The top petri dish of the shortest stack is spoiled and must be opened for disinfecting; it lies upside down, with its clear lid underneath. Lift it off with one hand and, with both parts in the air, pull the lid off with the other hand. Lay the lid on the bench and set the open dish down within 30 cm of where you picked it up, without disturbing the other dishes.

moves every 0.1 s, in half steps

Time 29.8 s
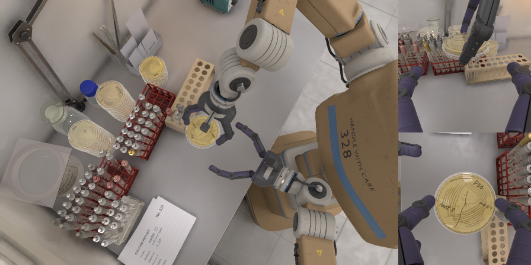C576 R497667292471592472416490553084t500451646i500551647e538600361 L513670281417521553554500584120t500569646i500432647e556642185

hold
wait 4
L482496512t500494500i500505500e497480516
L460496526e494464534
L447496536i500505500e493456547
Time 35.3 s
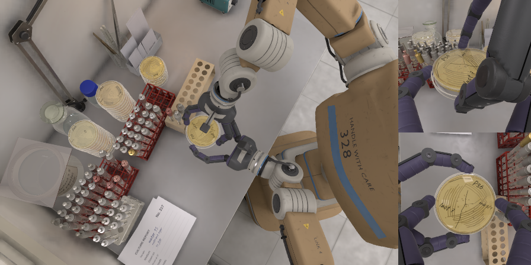C576 R497667291471592472416490553085t500450646i500552646e538600361 L498670291417521553554500584087t500553646i500450647e555630199

R502496501499500497500t500496500i500504500
R500496504496500494500t500494500i500506500
R499496506492500492500t500494500i500504500
R498496506491500492500t500496500
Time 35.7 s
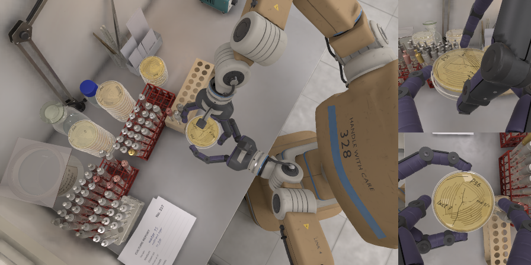C576 R497667293476592468415496553096t500444646i500556647e538601363 L498670291417521553554500584087t500553646i500450646e555630199

R498496504492500492500
R501496503
hold
L503496497
hold
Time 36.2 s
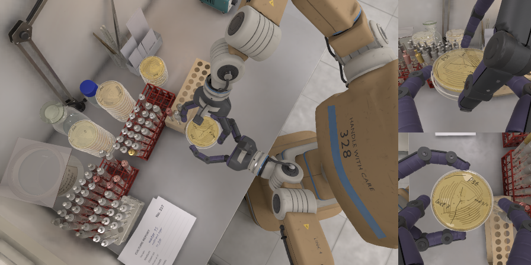C576 R496666293478591466415500553097t500443646i500556647e538602365 L498670291417521553554500584087t500553646i500450646e555630199

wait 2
Rt500507500i500489500
hold
Ri500490500
Rt500498500
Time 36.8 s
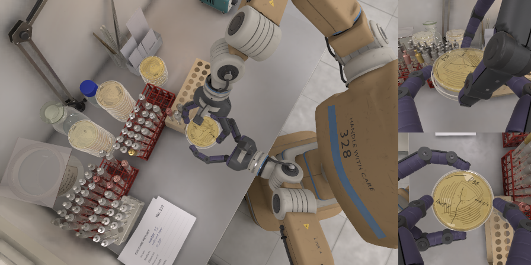C576 R496666293478591466415500553084t500447646i500548647e538602365 L498670291417521553554500584087t500553646i500450647e555630199

Rt500501500i500496500
hold
Rt500505500i500494500
Rt500505501i500494500
